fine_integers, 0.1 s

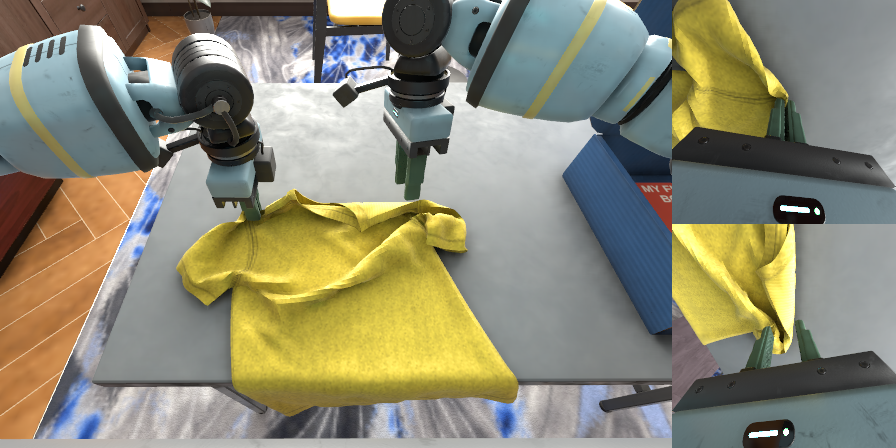R 540 -103 66, -24 -6 -97, 96 17 -24, 32. L 526 126 22, 0 1 -100, 100 0 0, 3. Base. Head 0 54. Camera 218 0 416, 58 0 -81, 0 -100 0
53983,-10339,6618,-19172,-22815,2956,3150,52561,12577,2215,-22128,-22183,-53,269,0,0,0,-16,9503

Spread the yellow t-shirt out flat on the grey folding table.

53869,-10209,5291,-18087,-22946,3816,3150,52562,12576,2205,-22128,-22183,-50,524,-5,3,0,-15,9475
